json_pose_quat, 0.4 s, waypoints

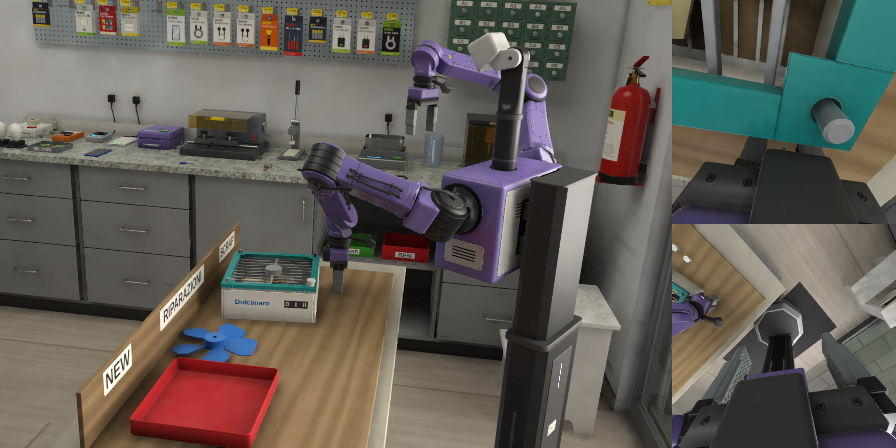R 408 -119 450, 0 0 -100, 0 -100 0, 94. L 439 189 24, 0 0 -100, 65 -76 0, 36. Base. Camera -708 1564 787, 62 -73 -31, -75 -66 5
{"right": {"position": [0.408, -0.119, 0.450], "rotation": [0.000, 1.000, 0.000, 0.000], "gripper": 0.094}, "left": {"position": [0.439, 0.189, 0.024], "rotation": [0.000, 0.939, 0.344, -0.001], "gripper": 0.036}, "base": [0.000, 0.000, 0.000]}

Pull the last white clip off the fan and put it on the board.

{"left": {"position": [0.434, 0.202, 0.104]}}
